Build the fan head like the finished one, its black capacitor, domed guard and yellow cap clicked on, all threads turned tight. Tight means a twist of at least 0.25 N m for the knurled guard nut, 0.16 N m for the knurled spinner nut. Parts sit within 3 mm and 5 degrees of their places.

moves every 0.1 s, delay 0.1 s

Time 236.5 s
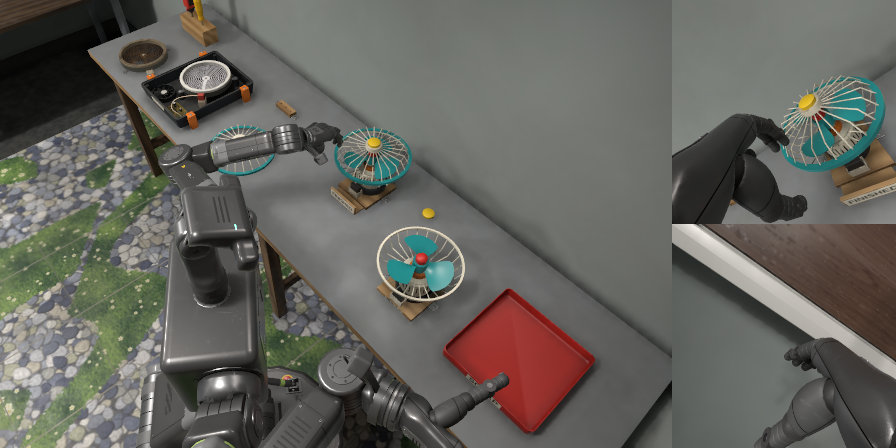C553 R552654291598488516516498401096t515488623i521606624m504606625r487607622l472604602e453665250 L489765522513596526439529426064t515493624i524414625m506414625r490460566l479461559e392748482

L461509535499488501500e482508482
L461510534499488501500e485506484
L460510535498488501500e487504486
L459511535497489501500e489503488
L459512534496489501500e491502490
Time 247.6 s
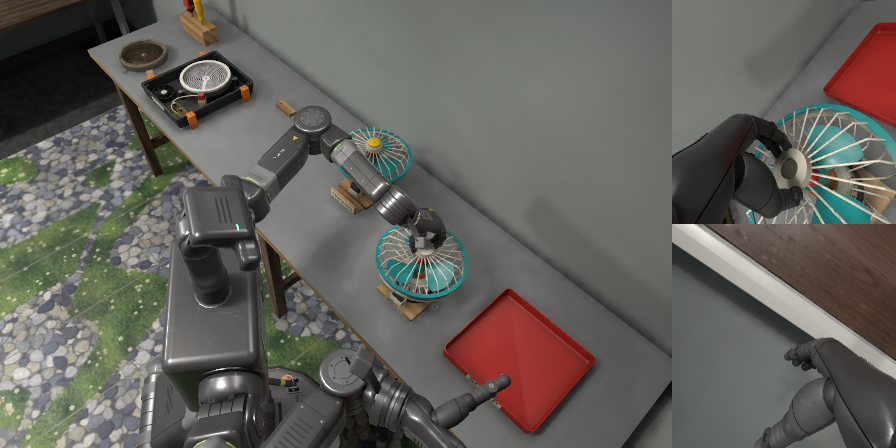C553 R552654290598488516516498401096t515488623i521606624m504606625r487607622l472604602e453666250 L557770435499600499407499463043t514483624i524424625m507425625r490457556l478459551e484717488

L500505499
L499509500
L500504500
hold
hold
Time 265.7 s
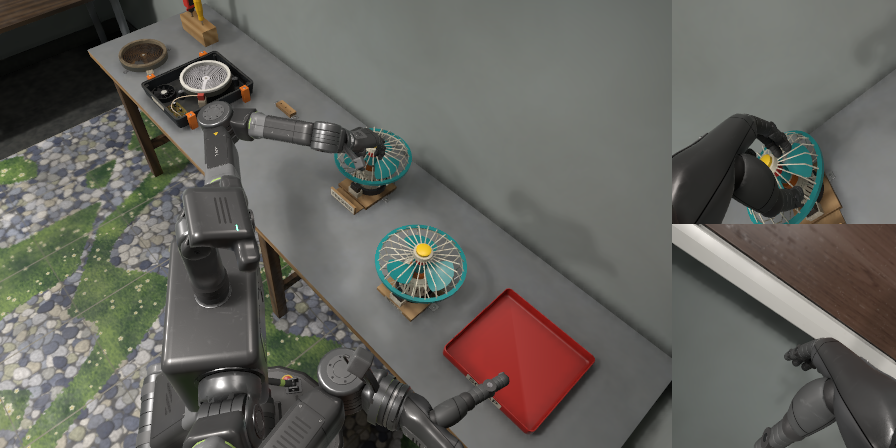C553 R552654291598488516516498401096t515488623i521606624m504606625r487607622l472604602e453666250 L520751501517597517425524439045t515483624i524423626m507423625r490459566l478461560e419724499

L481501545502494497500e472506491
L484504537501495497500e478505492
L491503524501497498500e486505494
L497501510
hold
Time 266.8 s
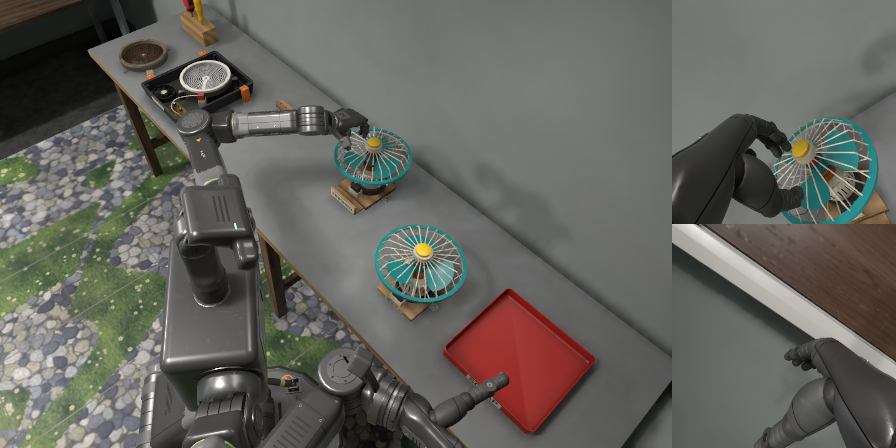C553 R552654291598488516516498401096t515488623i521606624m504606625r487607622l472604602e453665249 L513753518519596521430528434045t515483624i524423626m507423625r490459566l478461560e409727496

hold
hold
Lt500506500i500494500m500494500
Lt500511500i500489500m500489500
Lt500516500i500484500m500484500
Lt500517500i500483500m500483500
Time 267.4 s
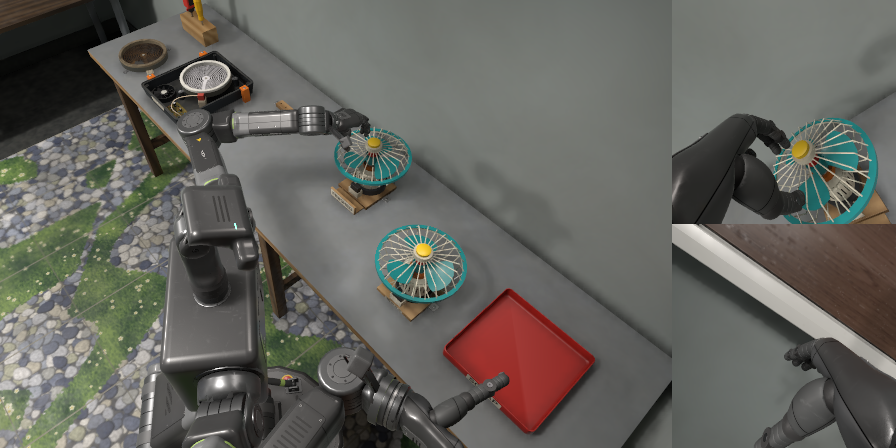C553 R552654291598488516516498401096t515488623i521606624m504606625r487607622l472604602e453665249 L513753518519596521430528434064t515493625i524413626m507413625r490459566l478461560e409726496

hold
hold
hold
hold
hold
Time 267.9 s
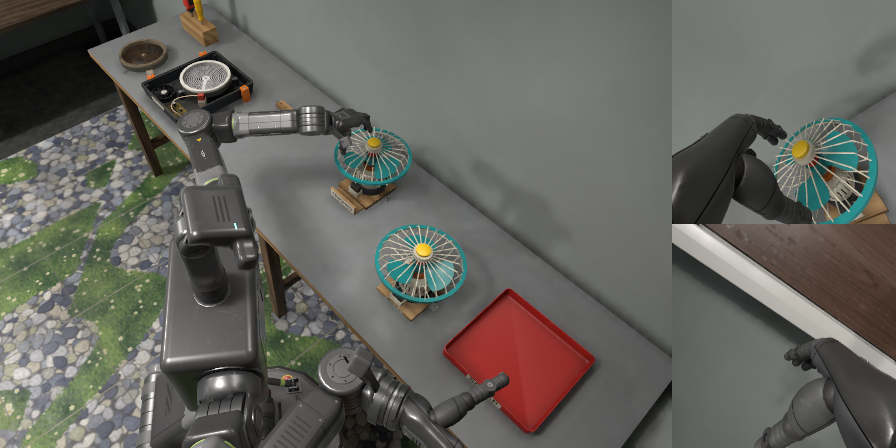C553 R552654291598488516516498401096t515488623i521606624m504606625r487607622l472604602e453665249 L513753518519596521430528434088t515505625i524401626m507401625r490459566l478461560e409726496

hold
hold
hold
hold
hold
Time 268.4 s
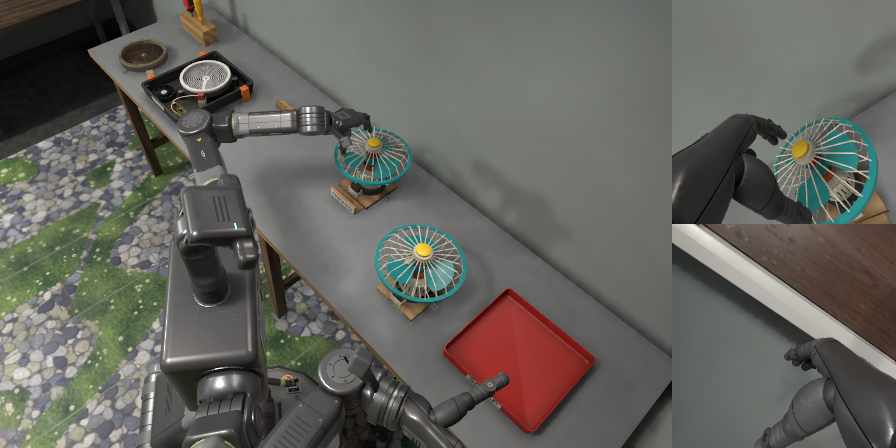C553 R552654291598488516516498401096t515488623i521606624m504606625r487607622l472604602e453665249 L513753518519596521430528434088t515505625i524401626m507401625r490459566l478461560e409726496

done
